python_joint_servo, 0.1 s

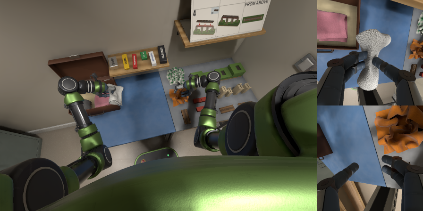R joints 29 5 90 70 -105 90, 489 -258 162, 13 48 -87, -22 -84 -50, 46, tips 0 -32 145, 12 31 147, -12 31 147. L joints 11 8 108 59 -104 96, 540 172 258, 23 -26 -94, -3 -97 26, 7, tips 0 12 142, 12 -11 144, -12 -13 145. Torso joints 756. Base. Camera 92 -15 939, 40 -10 -91, -24 -97 0
right.servo_j([0.511, 0.088, 1.573, 1.230, -1.836, 1.566])
right.gripper.move(0.046)
right.move_thumb(0.000, -0.032, 0.145)
right.move_index(0.012, 0.031, 0.147)
right.move_middle(-0.012, 0.031, 0.147)
left.servo_j([0.188, 0.141, 1.887, 1.033, -1.810, 1.678])
left.gripper.move(0.007)
left.move_thumb(0.000, 0.012, 0.142)
left.move_index(0.012, -0.011, 0.144)
left.move_middle(-0.012, -0.013, 0.145)
torso.move(0.756)
base.move(0.000, 0.000, 0.000)

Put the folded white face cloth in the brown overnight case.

right.gripper.move(0.047)
left.servo_j([0.290, 0.214, 1.804, 1.040, -1.874, 1.596])
left.gripper.move(0.000)
left.move_thumb(0.000, -0.007, 0.132)
left.move_index(0.012, 0.005, 0.137)
left.move_middle(-0.012, 0.004, 0.137)
